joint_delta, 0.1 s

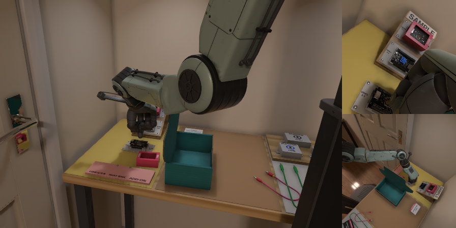R joints 56 13 70 -33 -64 63, 315 -510 57, 0 0 -100, -34 -94 0, 0, tips 34 58 101, 22 64 151, 7 53 96, -14 49 88. Torso joints 836. Base. Camera 241 318 472, -4 -93 -37, -100 3 4

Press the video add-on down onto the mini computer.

Rt496497497i501498500m500499494r500499492 B500500500
